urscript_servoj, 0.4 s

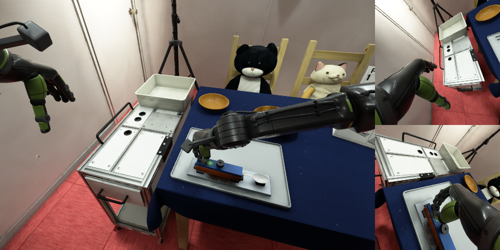R joints 110 39 -119 120 57 -55 80, 468 -99 75, 0 1 -100, 96 26 0, 19, tips 14 30 124, 23 64 125, 7 65 125, -10 42 56, -22 42 51. L joints 98 55 -60 112 -103 101 -128, 461 242 295, 0 0 -100, -100 0 0, 96, tips 15 12 123, 21 -106 124, 4 -106 125, -13 -107 122, -28 -104 102. Torso joints 267. Base. Camera 107 -10 517, 77 -9 -63, -12 -99 0
servoj([1.9240, 0.6770, -2.0760, 2.0950, 0.9895, -0.9619, 1.4044]) # right
rq_move(205) # right
set_thumb([0.014, 0.030, 0.124]) # right
set_index([0.023, 0.064, 0.125]) # right
set_middle([0.007, 0.065, 0.125]) # right
set_ring([-0.010, 0.042, 0.056]) # right
set_little([-0.022, 0.042, 0.051]) # right
servoj([1.7163, 0.9681, -1.0513, 1.9623, -1.7926, 1.7625, -2.2419]) # left
rq_move(0) # left
set_thumb([0.015, 0.012, 0.123]) # left
set_index([0.021, -0.106, 0.124]) # left
set_middle([0.004, -0.106, 0.125]) # left
set_ring([-0.013, -0.107, 0.122]) # left
set_little([-0.028, -0.104, 0.102]) # left
set_torso([0.267])
set_base([0.000, 0.000, 0.0000])

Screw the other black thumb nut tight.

servoj([1.8553, 0.3837, -1.9740, 1.9480, 1.1783, -1.5807, 2.2253]) # right
rq_move(245) # right
set_thumb([0.016, 0.041, 0.121]) # right
set_index([0.023, 0.059, 0.124]) # right
set_middle([0.006, 0.061, 0.123]) # right
set_ring([-0.010, 0.042, 0.057]) # right
set_little([-0.021, 0.041, 0.052]) # right
servoj([1.7181, 0.9670, -1.0508, 1.9603, -1.7916, 1.7639, -2.2426]) # left
set_base([0.000, 0.000, -0.0005])
